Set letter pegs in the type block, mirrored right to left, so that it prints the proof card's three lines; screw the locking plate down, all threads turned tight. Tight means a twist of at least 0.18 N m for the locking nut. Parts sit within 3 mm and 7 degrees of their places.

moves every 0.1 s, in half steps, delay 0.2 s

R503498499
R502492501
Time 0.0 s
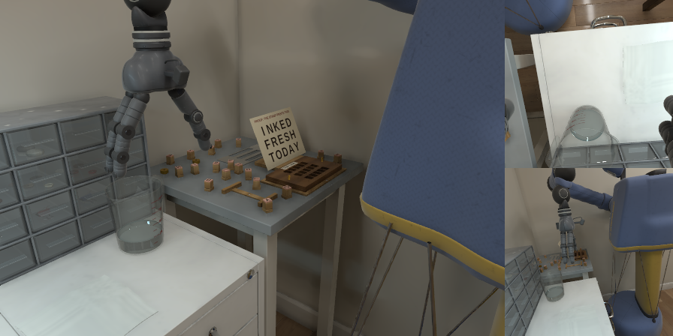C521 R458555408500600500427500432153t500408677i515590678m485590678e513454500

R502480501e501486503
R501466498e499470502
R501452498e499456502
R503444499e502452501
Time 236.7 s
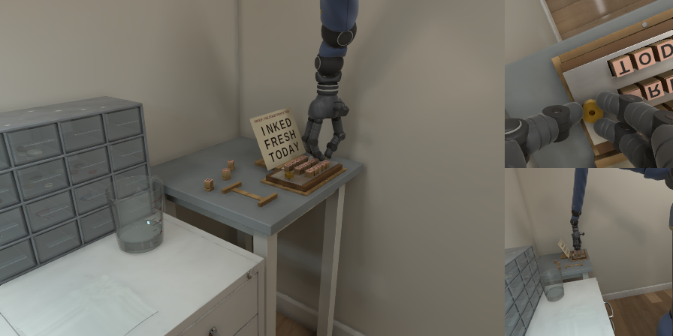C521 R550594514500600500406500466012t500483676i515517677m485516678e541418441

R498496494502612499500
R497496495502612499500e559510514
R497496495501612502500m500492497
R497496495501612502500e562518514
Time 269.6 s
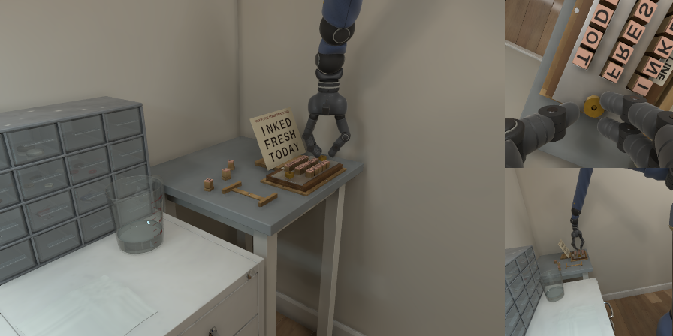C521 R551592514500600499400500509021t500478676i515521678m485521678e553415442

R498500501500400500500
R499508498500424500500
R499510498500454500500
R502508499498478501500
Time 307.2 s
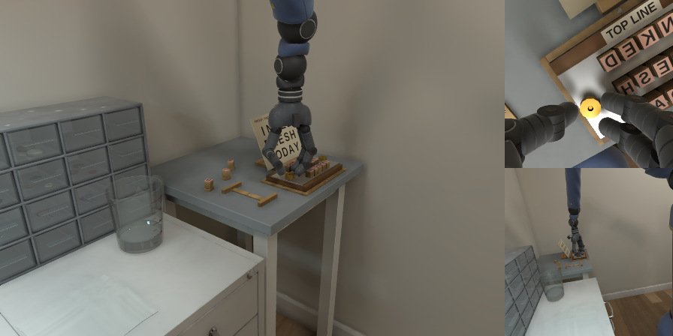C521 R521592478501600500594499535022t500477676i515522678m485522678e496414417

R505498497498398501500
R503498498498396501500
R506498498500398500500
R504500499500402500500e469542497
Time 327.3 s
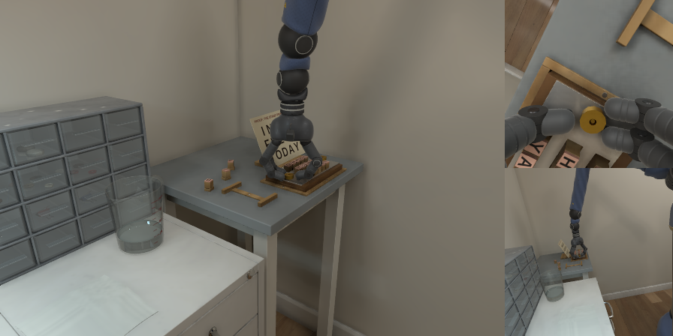C521 R522600479500600500402500521026t500475658i515524660m485523660e545410438

hold
Ri500496501m500496501
Rt500503501i500496501m500496501
Rt500498501i500501501m500496501
Rm500495500
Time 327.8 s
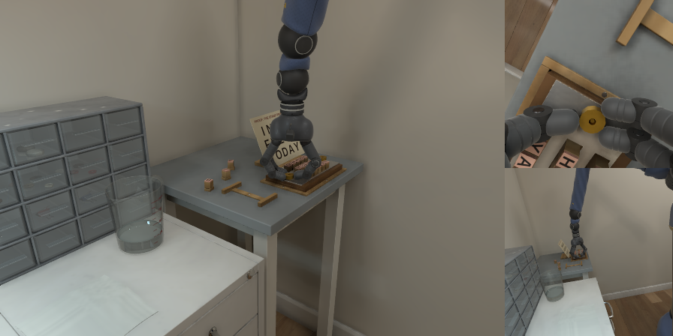C521 R522600479499600500402499521017t500480659i515519660m485518660e545410438

Rt500502499i500498499m500498499
Rt500509496i500492497m500494497
Rt500515492i500487494m500489494
Rt500515492i500487494m500488494
R501498497502508499500i500486494m500488494
R501498497502524499500t500514492m500489495
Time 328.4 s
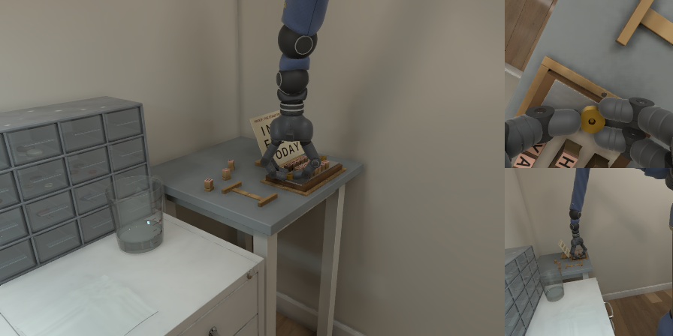C521 R522600479500600500402500521013t500482658i515518659m485515659e545411438

R499500496500536500500
R499500496500542500500m500491496
R499500496500544500500
R498500497500544500500
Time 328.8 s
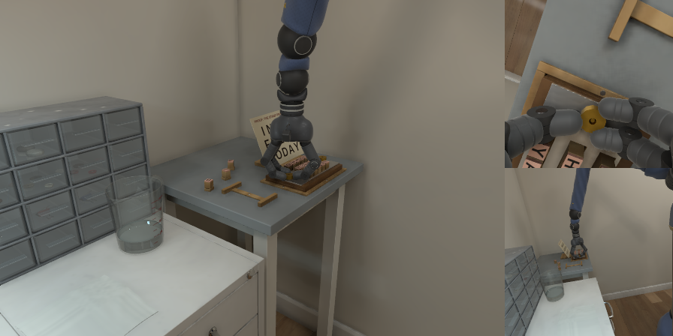C521 R522600479500600500408500539010t500483657i515518659m485512658e548411439

R499500498502542499500e507516510
R499500498502542499500
R499500498500534500500
R501500497500518500500
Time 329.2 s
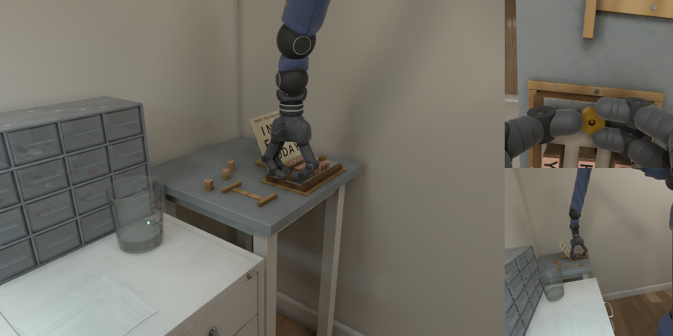C521 R522600478500600500422500562010t500483657i515515658m485514659e551412440

hold
R500500500t500514492i500491496m500487494
hold
R501498497500500500500
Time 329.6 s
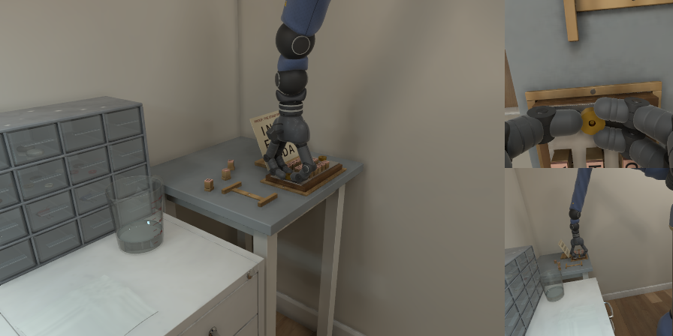C521 R521600478500600500432500573010t500483657i515514658m485515659e553412440

hold
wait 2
R501496497500500500500
hold
hold
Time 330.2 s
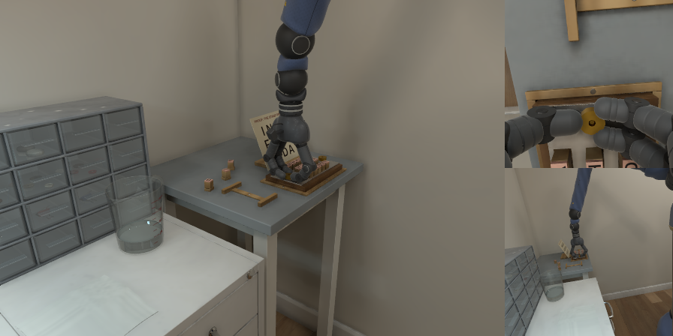C521 R521600478500600501431500573010t500483657i515514659m485515659e553412440

hold
Rt500510495i500493497m500491496
Rt500503498i500498499m500497499
Rt500499500i500501500m500501500
Rt500498500i500502500m500502500
Rt500497500i500503500m500502500
Rt500496500i500505500m500504500
Rt500494501i500507500m500506500
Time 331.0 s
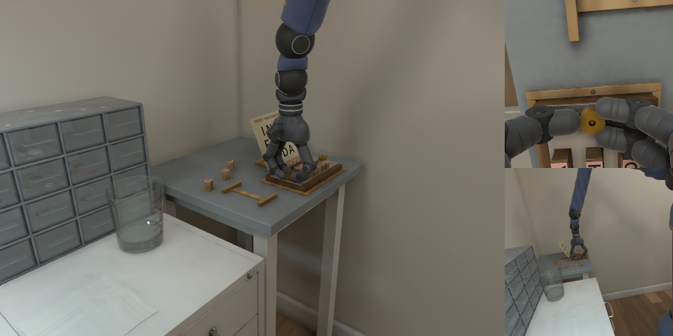C521 R521600478500600501431500573014t500481658i515516659m485518660e553412440

R502498499t500496500i500507500m500506500
Ri500504500
Rt500499501i500501501m500501501
Rt500500501
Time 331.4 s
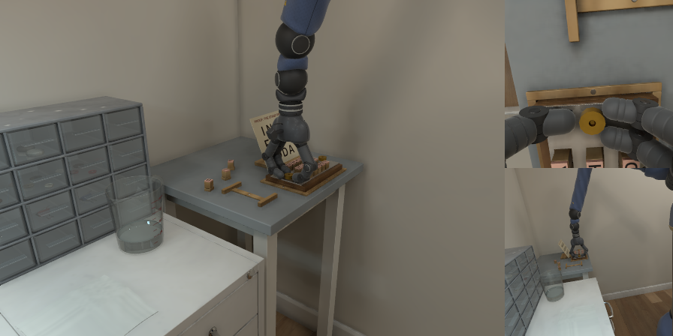C521 R521600478501600500431500573026t500475658i515523659m485524660e553412440

R500492500
R502484503500498500500
R510470512500488500500m500499500
R519462521500474500500
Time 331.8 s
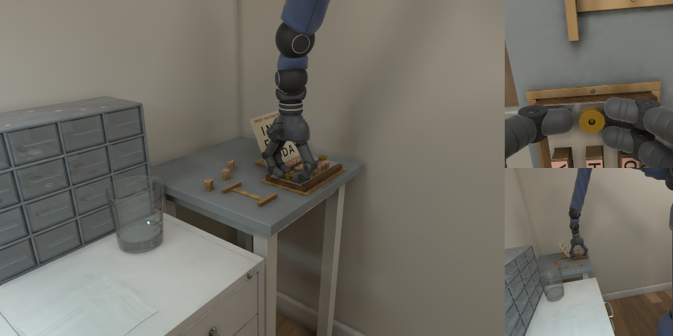C521 R521599478500600500431500573027t500475659i515524660m485524661e553411440

R523466528500448500500
R525476531499426498500
R524484530499414498500
R523488528500414500500
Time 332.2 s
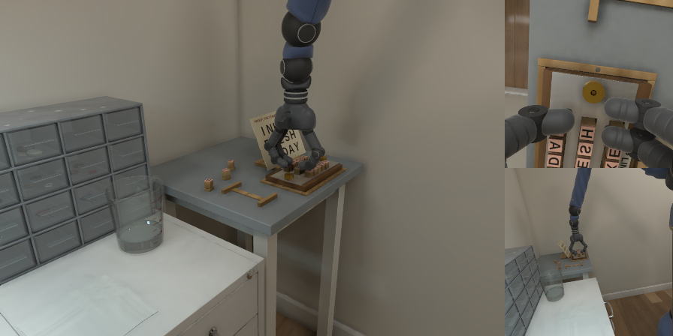C521 R525593483500600501414500551026t500475659i515524660m485523660e553406437

R522488526500414500500e453510495
R520490523499414498500e449514495
R519490521499412498500e451518499
R519492521498414501500e458520501
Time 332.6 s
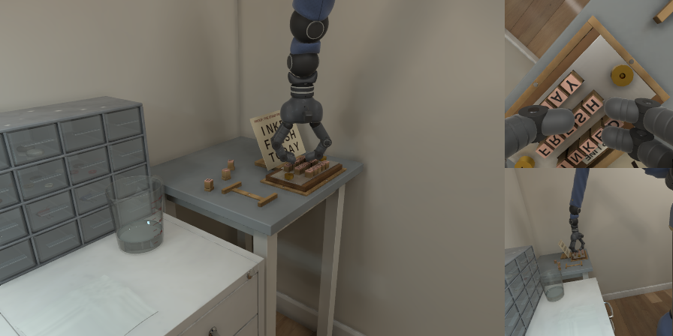C521 R530591490500600501401501489026t500475659i515524660m485523660e545405434

R520492523498414501500
R519494521500414500500
R519494521500414500500
R518494519500414500500
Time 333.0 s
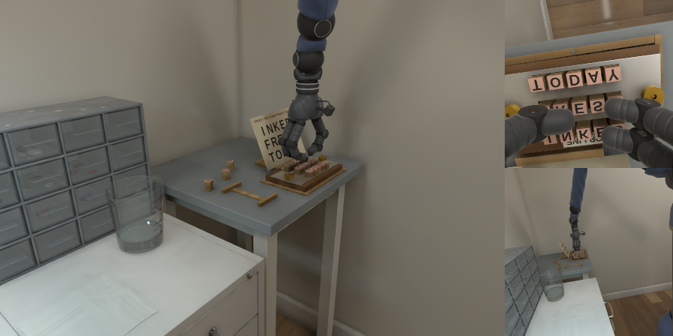C521 R534590495500600500427500431026t500475659i515524660m485523660e535407432

R517494522500414500500
R519494521500414500500
R520496520500414500500e459540508
R520496523500414500500
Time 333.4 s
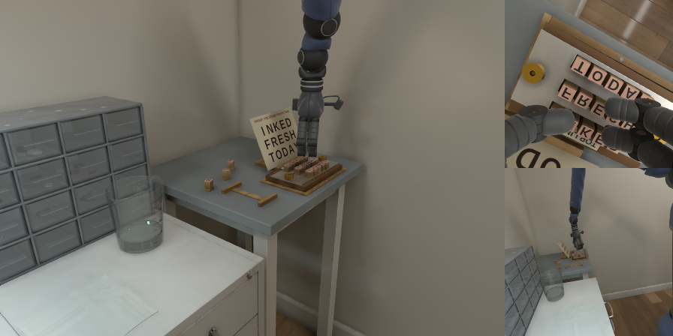C521 R537589499500600500483500401026t500475659i515524660m485523660e528410432

R520496523500414500500
R520498523498414501500
R521498525500414500500
R524500525500414500500
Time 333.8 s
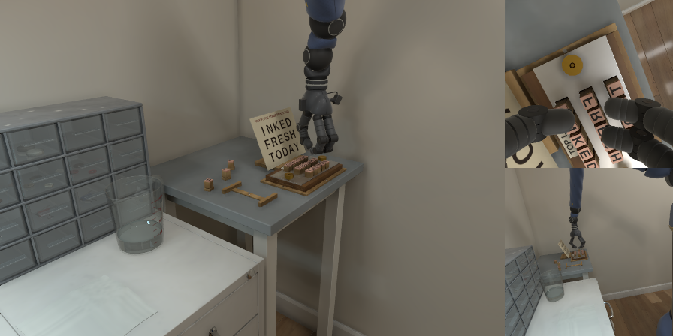C521 R541589504500600500546500411026t500475659i515524660m485523660e520416432

R524502530500416500500
R526510528500420500500
R522522526500440500500
R517526518500460500500
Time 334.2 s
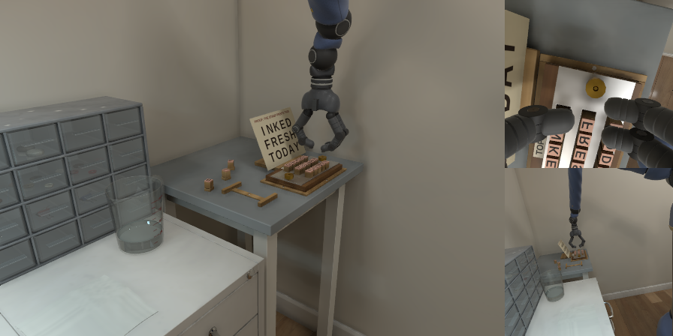C521 R546590511500600500590500455026t500475659i515524660m485523660e514424434

R510516508500482500500
hold
R501496497501500502500
hold
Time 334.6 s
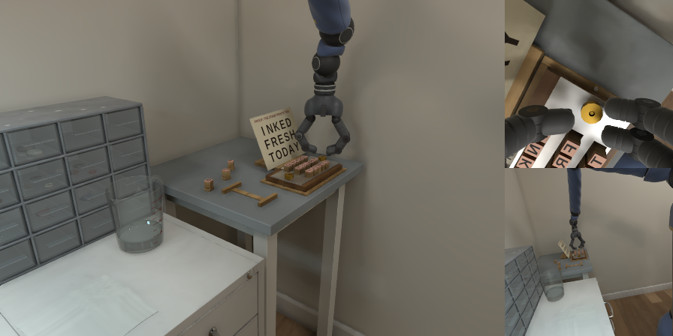C521 R549594514500600499598500479026t500475659i515524660m485523660e513433437

hold
R501504497
R499512496
R499516496
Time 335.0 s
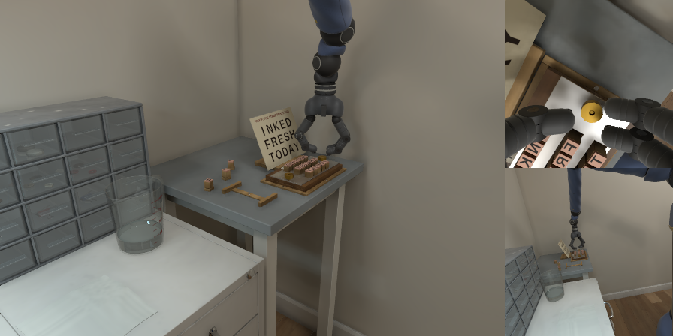C521 R549594514500600500598500479026t500475659i515524660m485523660e514433437

R499518496502502499500
R501516497
R501514497
hold
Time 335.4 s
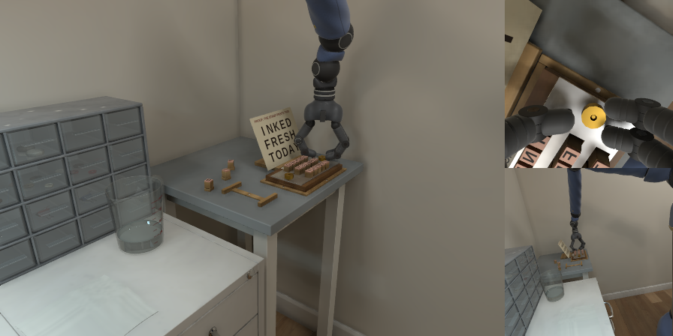C521 R549599513500600500598500479026t500475659i515524660m485523660e514435438

hold
R502498499
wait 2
Rm500501500
Rt500505500i500495500m500495500
hold
Ri500495500m500495500
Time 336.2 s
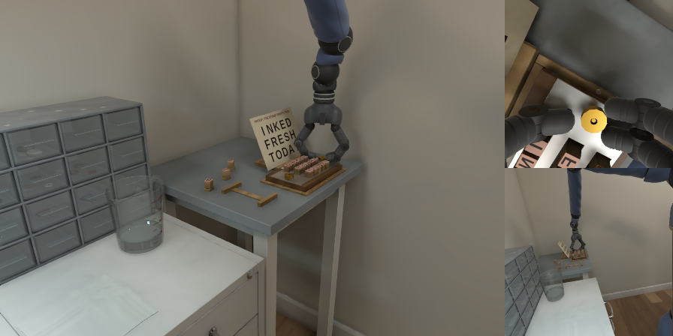C521 R548600513500600500598500479026t500475659i515524660m485523660e514436439

Rt500503500i500500499m500499500
Rt500503500i500501500
Rt500503500m500501500
Rt500501499i500496499m500497499
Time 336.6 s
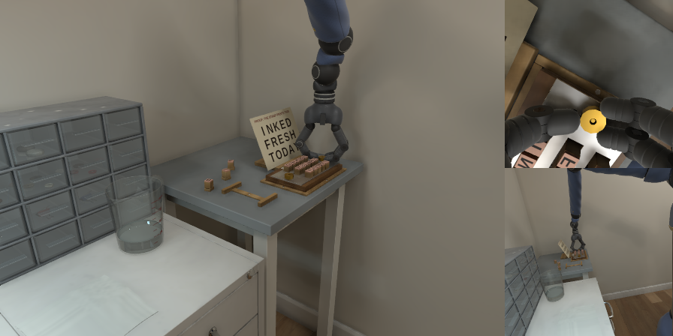C521 R549600513500600500598500479017t500481659i515521660m485519660e514436439

Rt500506495i500491496m500491496
Rt500512492i500486493m500486493
Rt500513492i500487493
R502496499500508500500t500514492i500486494m500489495
R503494498500524500500
R504494499500536500500
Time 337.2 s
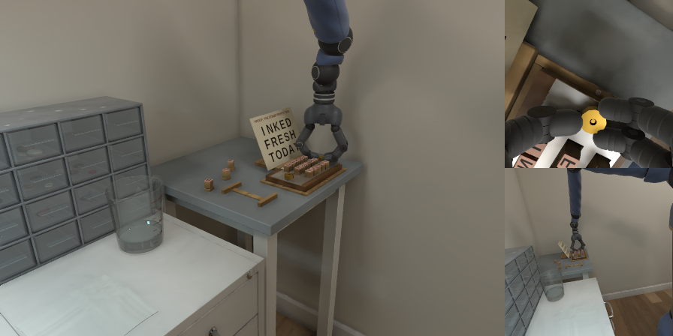C521 R549600513500600500598500478011t500483657i515518659m485515658e514436439

R503496501500542500500i500488494
R503496501501542502500t500512494i500490495m500490496
R502496499501542502500
R503496498500542500500t500512493m500489495
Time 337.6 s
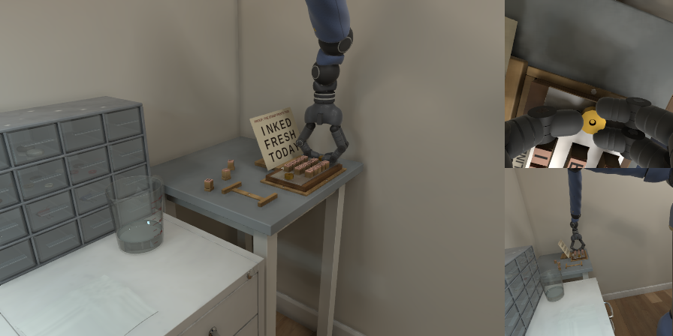C521 R549600514500600500590500456010t500483657i515516659m485515659e516435439

R504498499500542500500t500513493i500489495m500488494
R502498499500532500500
R503498498500516500500i500490495
hold
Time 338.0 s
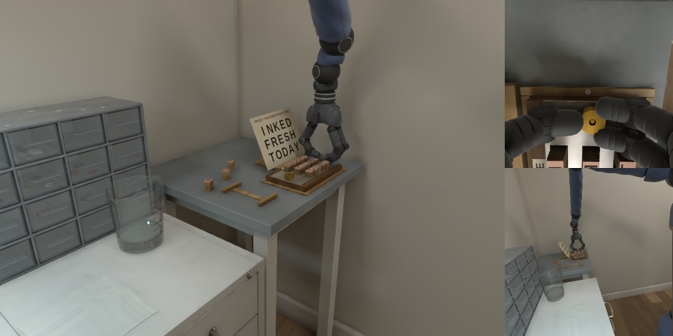C521 R549600514500600500572500431010t500483657i515515659m485516659e519433440

hold
R503498498500516500500e501514504
R503498498500530500500
R503498498500524500500
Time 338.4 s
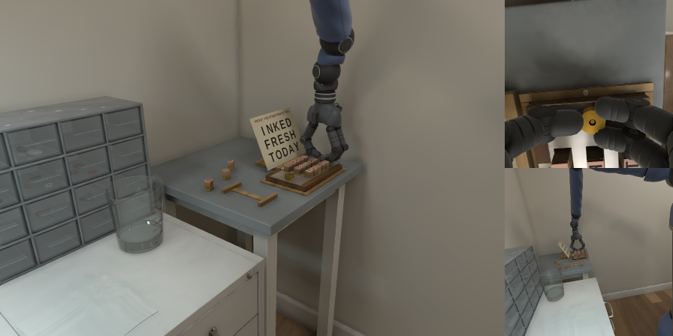C521 R549600514500600500567500426010t500483657i515515659m485516660e520432440

hold
hold
R501496497500500500500
hold
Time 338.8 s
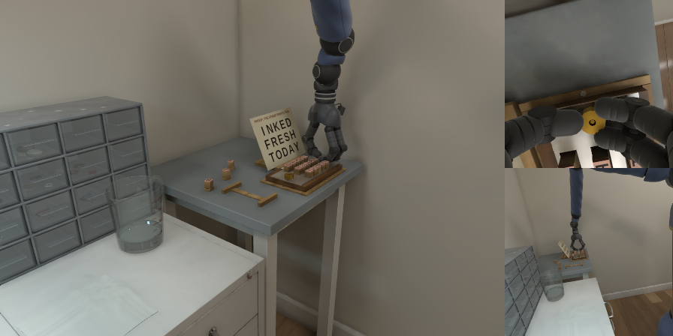C521 R549600514500600500556500417010t500483657i515514659m485516660e521432440

hold
hold
R501496497500500500500
hold
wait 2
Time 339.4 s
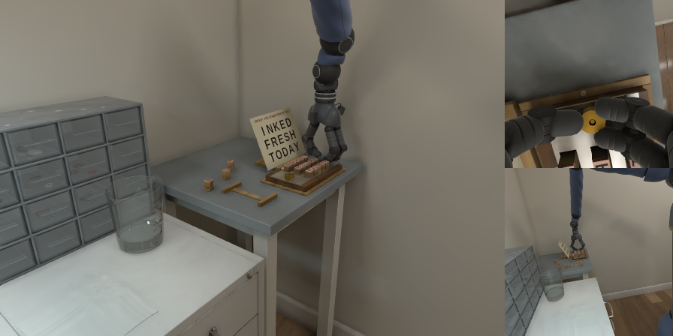C521 R549600514500600499557500418010t500483657i515514659m485516660e521432440

Rt500512493m500487493
Rt500506497i500496497m500494497
Rt500499500i500500501m500499500
Rt500498500i500502500m500501500
Rt500498500i500503500m500503500
Rt500497499i500504499m500504499
Rt500496501i500506500m500505500
Rt500496501i500506500
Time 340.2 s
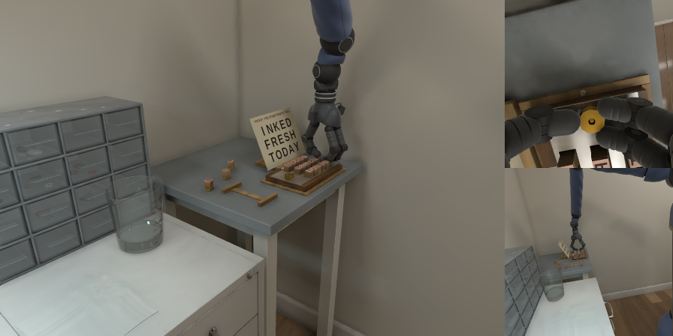C521 R549600514500600499557500418016t500480658i515518660m485519660e521432440

Ri500503500m500502500
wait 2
R502498499
hold
R501498497500496500500
R501496497500486500500
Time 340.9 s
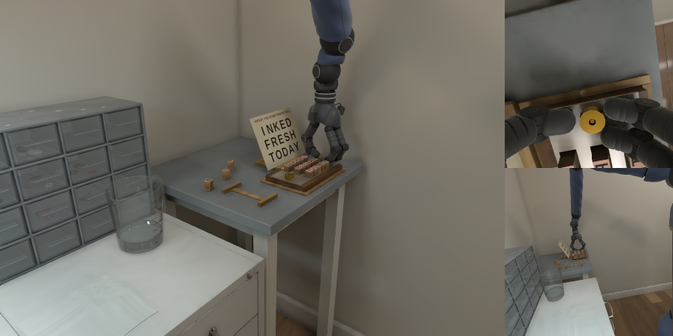C521 R549600514500600499557500418025t500476658i515523660m485523660e521432440

R499496496502462499500
R499496496502432499500
R498496497500414500500
R498498497498410501500
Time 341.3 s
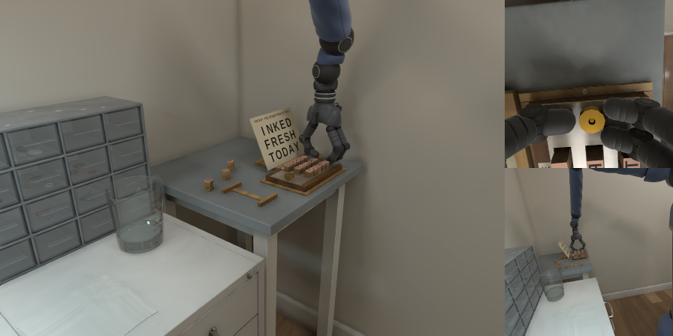C521 R549600514500600500578500437025t500476658i515523660m485523660e518433439

R501498497498432501500
R501500497500468500500
hold
hold
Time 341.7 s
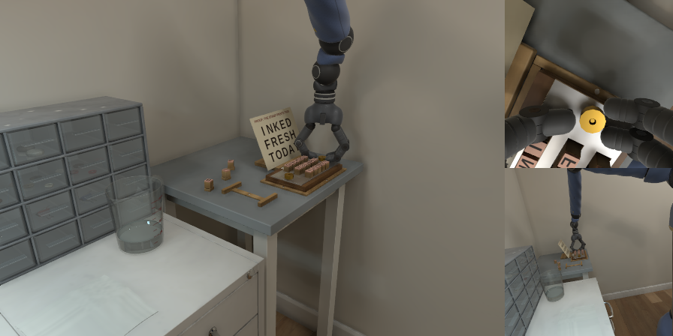C521 R549600513500600500598500479025t500476658i515523660m485523660e514436439

hold
Rt500506500i500495500m500496500
hold
Rm500496500
Rt500503500i500501500m500496500
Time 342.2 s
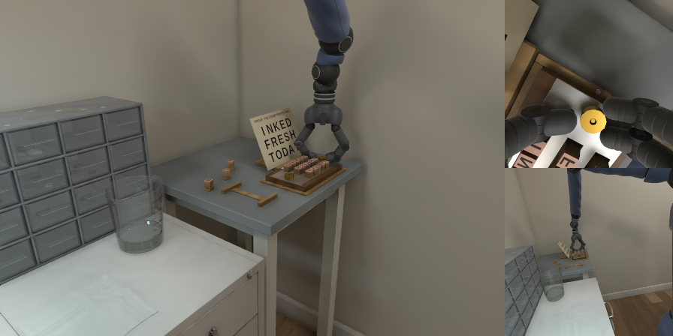C521 R549600513500600500598500480020t500479658i515521660m485521660e513437439

Rt500497500m500496500
Rt500501499i500497499m500498499
Rt500507496i500491497m500494497
Rt500508496
R502496499500504500500t500506497i500495498
R502496499500520500500t500506496i500494497m500494497
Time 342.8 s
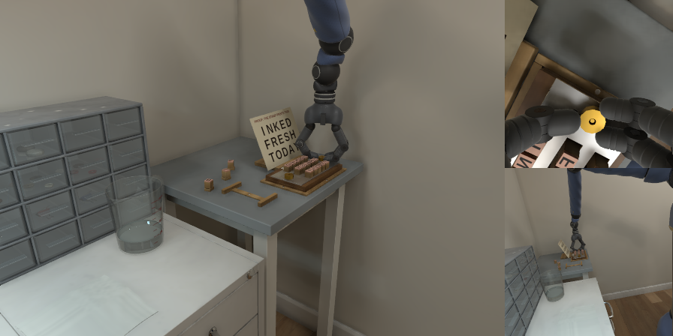C521 R549600513500600500598500480014t500482658i515518659m485517660e513437439

R502496499500538500500t500508495i500493496m500492496
R503496501500544500500t500510494i500492496m500491495
R503496501501542502500t500511494i500491496m500490495
R502496499503542501500t500513493i500490495m500488494
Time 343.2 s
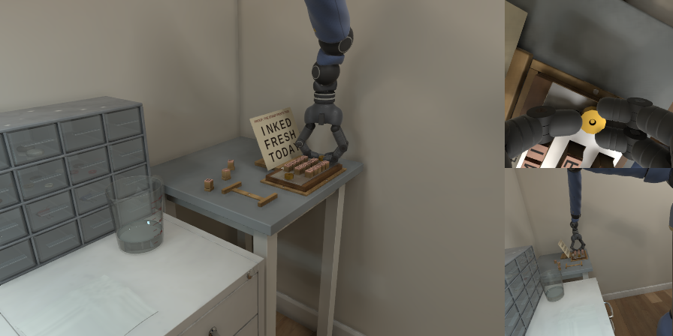C521 R549600514500600500593500462012t500482657i515516659m485517659e516435439

R502496499502544499500
R501496497500544500500t500514493i500491496m500485493
R501496497500538500500t500514493m500484493
R501496497500524500500
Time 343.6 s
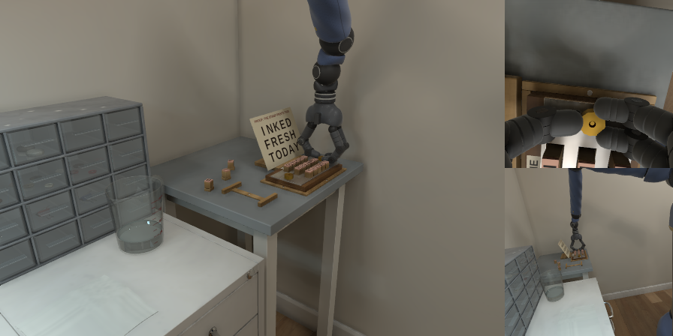C521 R549600514500600500579500438010t500483657i515514658m485518659e518434440

hold
hold
R499496496500502500500
R499498496500514500500
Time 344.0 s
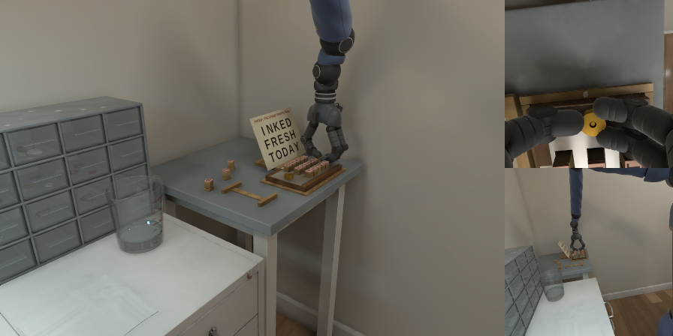C521 R549600514500600500566500425009t500484657i515513659m485518660e520433440

R502498496502526499500
R502496496502522499500
hold
R499498496
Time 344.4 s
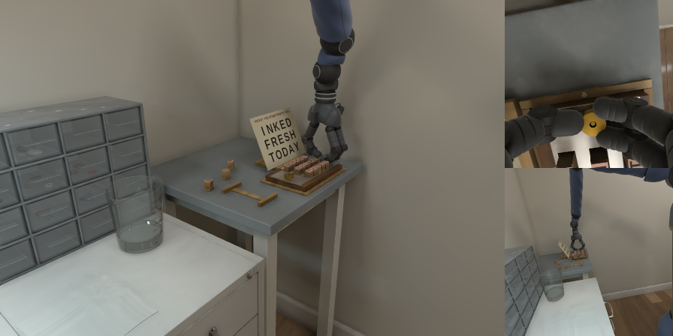C521 R549600514500600500559500419009t500484657i515513659m485518660e521432440

hold
Rt500510495i500494497m500488494
Rt500504498i500498499m500496498
Rt500499500i500501500m500501500
Rt500498500i500502500m500502500
Rt500497500i500503500m500503500
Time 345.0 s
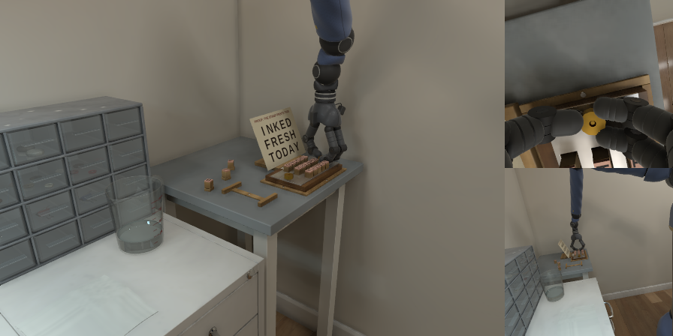C521 R549600514500600500555500417012t500482657i515514659m485519660e521431440

Rt500496500i500504500m500504500
Rt500495501i500507500m500504500
Ri500507500m500504500
Ri500504500
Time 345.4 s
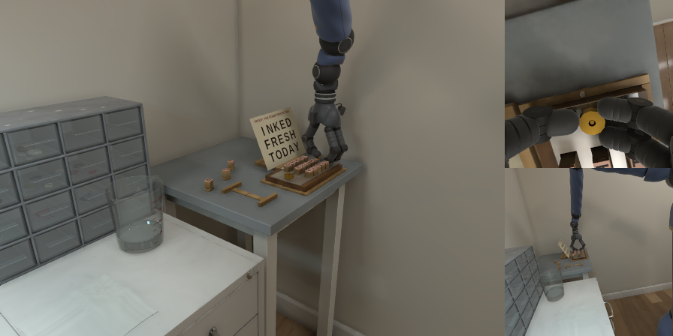C521 R549600514500600500555500417019t500479658i515518659m485521660e521431440

Rm500503500
hold
R502496499
Ri500500501m500501501
R501496497500492500500
R498496497500476500500m500499500
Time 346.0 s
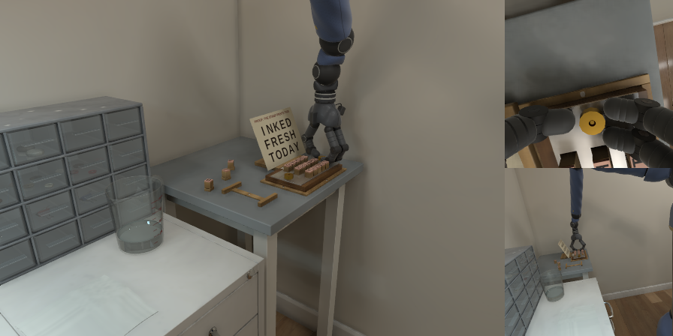C521 R549600514500600500555500417026t500475658i515523659m485525660e521432440

R498496497500448500500
R498496497500422500500m500498500
R499496496500412500500m500498500
R499498496500416500500m500498500
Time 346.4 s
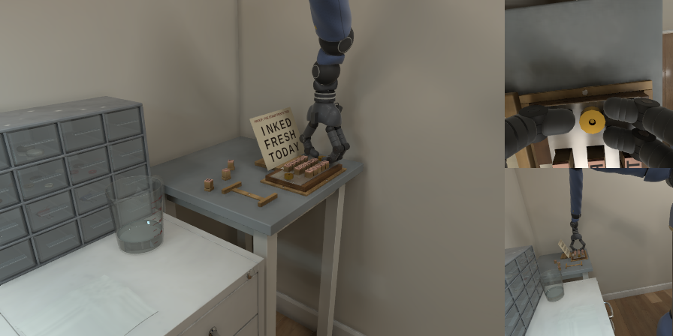C521 R549600514500600500571500429026t500475658i515523660m485525660e519432440

R501500497498446501500
hold
R502498499500498500500
hold
